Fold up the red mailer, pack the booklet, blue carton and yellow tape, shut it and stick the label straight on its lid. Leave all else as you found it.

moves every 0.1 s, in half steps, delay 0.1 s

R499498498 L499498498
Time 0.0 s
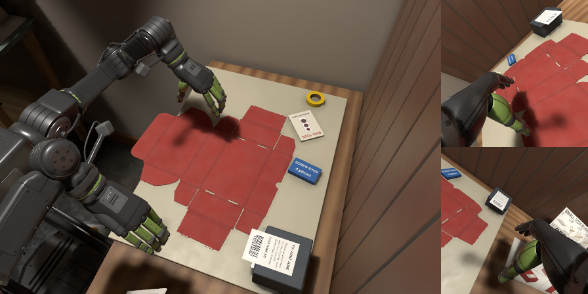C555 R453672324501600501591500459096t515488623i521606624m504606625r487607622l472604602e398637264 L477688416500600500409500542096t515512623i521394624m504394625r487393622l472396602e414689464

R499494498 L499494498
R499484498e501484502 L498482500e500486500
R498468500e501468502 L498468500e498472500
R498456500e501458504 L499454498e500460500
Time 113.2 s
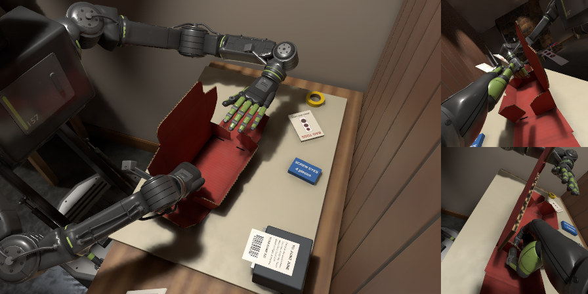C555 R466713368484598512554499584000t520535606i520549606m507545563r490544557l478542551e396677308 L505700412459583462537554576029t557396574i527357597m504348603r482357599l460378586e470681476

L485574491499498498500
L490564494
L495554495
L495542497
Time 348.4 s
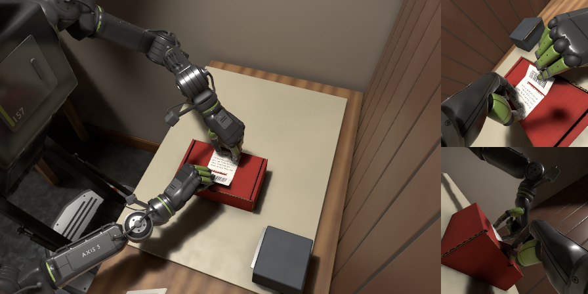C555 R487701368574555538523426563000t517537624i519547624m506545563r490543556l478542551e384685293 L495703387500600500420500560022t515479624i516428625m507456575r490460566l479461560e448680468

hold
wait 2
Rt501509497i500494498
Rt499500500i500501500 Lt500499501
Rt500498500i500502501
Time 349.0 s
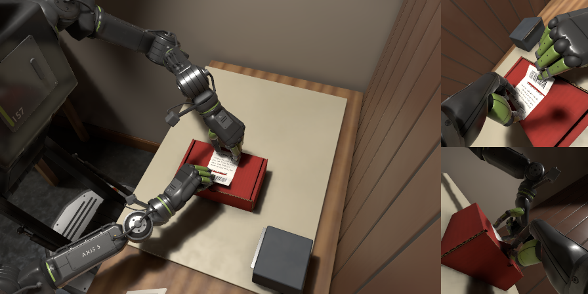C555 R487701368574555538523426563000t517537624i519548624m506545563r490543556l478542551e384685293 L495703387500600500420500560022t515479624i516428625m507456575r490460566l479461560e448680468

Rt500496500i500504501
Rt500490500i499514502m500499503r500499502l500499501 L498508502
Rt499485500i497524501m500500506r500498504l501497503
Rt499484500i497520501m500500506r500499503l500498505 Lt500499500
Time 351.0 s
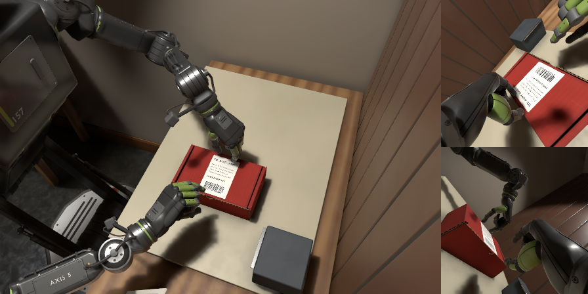C555 R480693349574555538523426563024t514517625i515570626m507544574r490540566l479539560e374675279 L495703386500600499420501560019t515477624i515429625m507456575r490460566l479461560e448681468

R495472488 Lt500501500
Lt501498500
L498510506502498502500t502498500
Li500497501
Lt502498500
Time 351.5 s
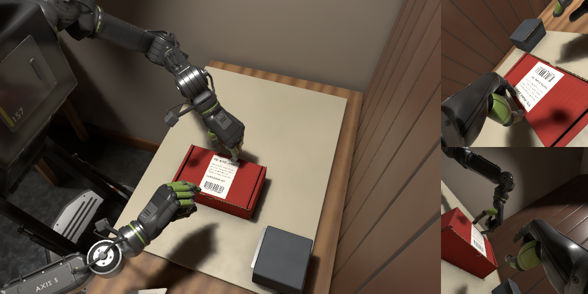C555 R479684344574555538523426563018t515524624i515570626m507544574r490540566l479539560e373670275 L495703386501600499420501560023t514480624i515429625m507456575r490460566l479461560e447681468

Li499497501
hold
R502498504 Lt502498500i499496500
hold
hold
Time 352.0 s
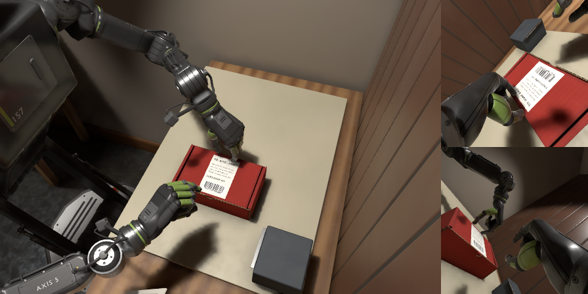C555 R479684345574555538522426563018t515524624i515570626m507544574r490540566l479539560e373670275 L495703386501600499420502560022t514480624i515428625m507456575r490460566l479461560e447681468

Lt503497500i499496501
hold
L498510500
L493510486i498496501
L487508471
L482508459t505496500
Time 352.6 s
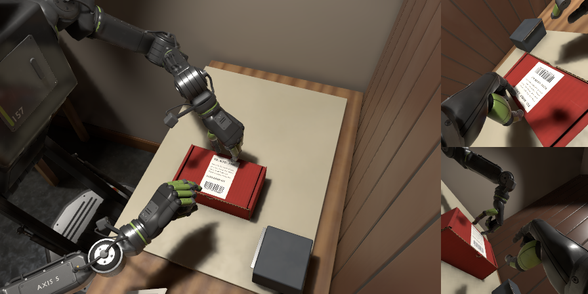C555 R479684345574555538522426563018t515524624i515570626m507544574r490540566l479539560e373670275 L495703385501600499420501559022t513480624i514428625m507457575r490460566l479461560e448681467

R498500498 L482508457t505497500
L480506457i500497500
L478506457
L480506457i501498500
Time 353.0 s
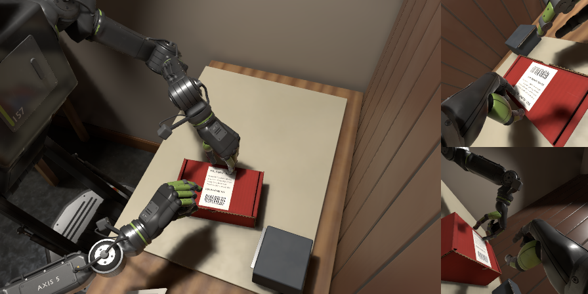C555 R479685345574555538523426563018t515524624i515570626m507544574r490540566l479539560e373670275 L492703376501600499419501559023t515479625i514426626m507457575r490460566l479461560e449682460

L480506457
L480506459t503496500i501500501
L482504461i501501501
L487506475i501502500
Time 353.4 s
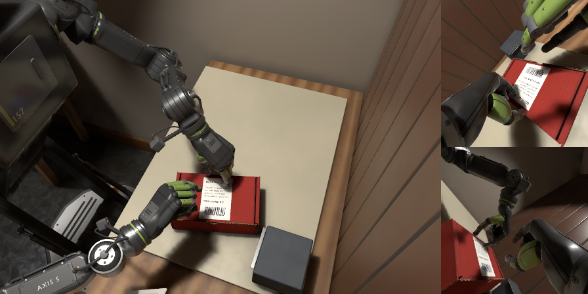C555 R479685345574555538523426563018t515524624i515570626m507544574r490540566l479539560e373670275 L488703368500600500419501559024t515479625i514425626m507457575r490460566l479461560e449684452

hold
L496506498t502496499i501503499
Li501503500
Li502504500
Li501504500
L500494502500500500500t502502500i501497500
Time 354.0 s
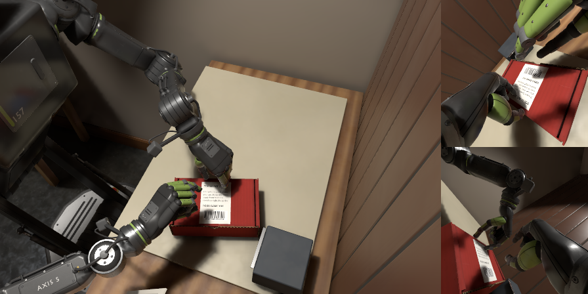C555 R479685345574555538523426563018t515524624i515570626m507544574r490540566l479539560e373670275 L488703366501600500420501559023t515479625i515426626m507457575r490460566l479461560e450684449

L503470516t503504499i501495499
L510446536t501506500i500494500
L519446559500502502500t498505500
L528458577i499499500
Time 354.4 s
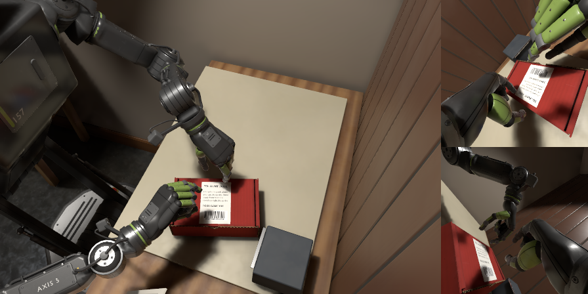C555 R479685344574555538523426563018t515524624i515570626m507544574r490540566l479539560e373670275 L489697369501600500420501559028t517483624i516422625m507457575r490460566l479461560e451682451

L532464584500502500500
L530464585500502500500
L530464583500504502500
L530464583
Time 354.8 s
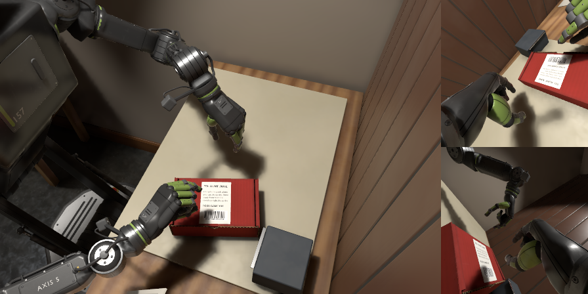C555 R479685345574555538523426563018t515524624i515570626m507544574r490540566l479539560e373670275 L496688388500600500421500561032t515485624i515421625m507457575r490460566l479461560e452677464

L532466583502502500500
L528468579
L516478549
hold
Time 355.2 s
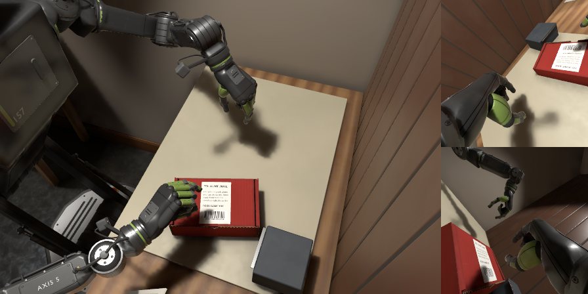C555 R479685345574555538523426563018t515524624i515570626m507544574r490540566l479539560e373670275 L502682404500600500422500562032t515485624i515421625m507457575r490460566l479461560e451671477

hold
L498498498500500500500
hold
R494492502 L496500494t500494500i500505500
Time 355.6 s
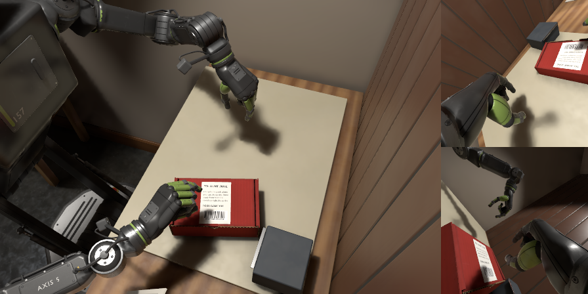C555 R479685345574555538523426563018t515524624i515570626m507544574r490540566l479539560e373670275 L503681406500600500422500562032t515485624i515421625m507457575r490460566l479461560e451670478

R470470503 L484506465500492500500
R444448503500502502500t500494500i500506500 L471512431500482500500i500505500
R436448495500504510500t500485500i500515500 L464514414500478498500i500502500
R441462487503504518500 L461514410500476498500t500493499i501507499m500500498r500500498l500500499
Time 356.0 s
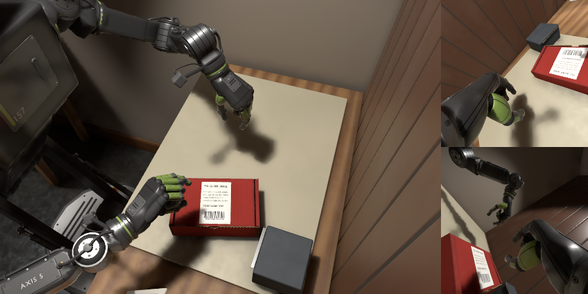C555 R472678345574556537524426563022t515521624i515573626m507544574r490540566l479539560e369665271 L500684396499600500417499555024t515480624i515426625m507457575r490460566l479461560e453672472

R451480478503504526500t500491500 L464514412500476500500t500498500i500503500m500500499r500500499
R455490474503504530500 L466516414500478500500t500492499i501509499m500500498r500500498l500500498
R459494474502506532500 L468516415500480500500t499503500i499498500m500500501r500500501l500500501
R461494476502506532500 L470518419500480498500t500503500
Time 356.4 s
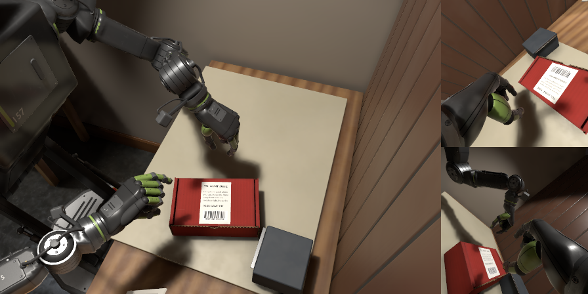C555 R461675340563569536540431560040t515509624i515584626m507544574r490540566l479539560e362648264 L492687377499600500409499541015t515474624i516433625m507457573r490460565l478461558e455677453

R463494476503506530500 L480520425500486498500i499495501
R465496478503506528500 L489526430
R465496480501506528500 L495530438e500496458
R467496480501504528500 L498532452e509486478
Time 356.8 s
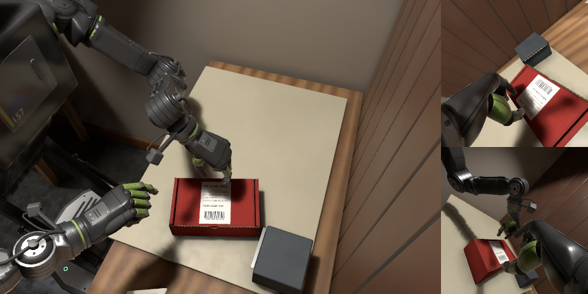C555 R453675335550579536555439557040t515509624i515584626m507544574r490540566l479539560e359631261 L489692362500600500406500533021t515478624i515428625m507457574r490460566l478461560e454679437

R469496480501504528500 L498530462e505490484
R473498485501504522500 L499524478
R479498489501504516500e494466506 L500514494
R482496493503502514500e488484503 L498512500
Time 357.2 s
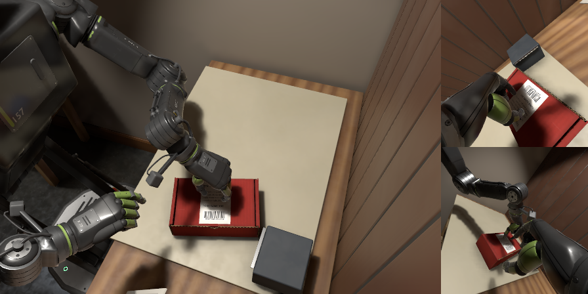C555 R446675331536587535568450554040t515509624i515584626m507544574r490540566l479539560e356617261 L488698353500600501406500533021t515478624i515427626m507457574r490460566l478461560e455678432

R482494495501500514500e484502501 L498510502
R484498491499502514500e480514499 L498508500
R492502492 L498506502
R498500498
